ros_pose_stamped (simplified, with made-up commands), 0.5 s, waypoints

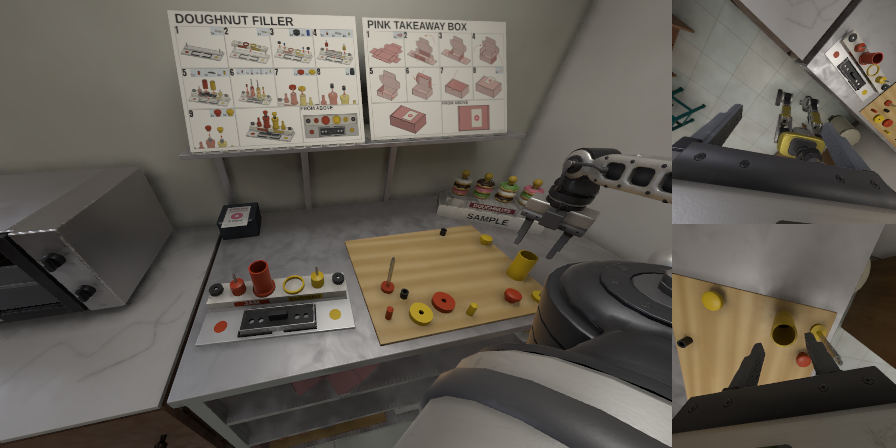R 140 -696 118, 0 0 -100, -100 1 0, 57. L 330 200 468, 0 0 -100, 0 -100 0, 110. Base. Head -38 36. Camera 109 -53 488, 64 -49 -59, -61 -79 0
right_pose: {position: {x: 0.1397, y: -0.6960, z: 0.1183}, orientation: {x: -0.705, y: 0.709, z: 0.003, w: 0.001}}
right_gripper: {position: 0.0566}
left_pose: {position: {x: 0.3299, y: 0.1996, z: 0.4684}, orientation: {x: 1.000, y: 0.000, z: 0.000, w: 0.000}}
left_gripper: {position: 0.1100}
base: {forward: 0.0000, left: 0.0000, turn_left: 0.000}
head: {pan: -0.655, tilt: 0.629}

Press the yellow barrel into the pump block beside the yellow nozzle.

right_pose: {position: {x: 0.1377, y: -0.7001, z: 0.1114}, orientation: {x: -0.703, y: 0.711, z: -0.001, w: 0.000}}
left_pose: {position: {x: 0.3301, y: 0.1997, z: 0.4683}, orientation: {x: 1.000, y: 0.000, z: 0.000, w: 0.000}}
head: {pan: -0.654, tilt: 0.628}
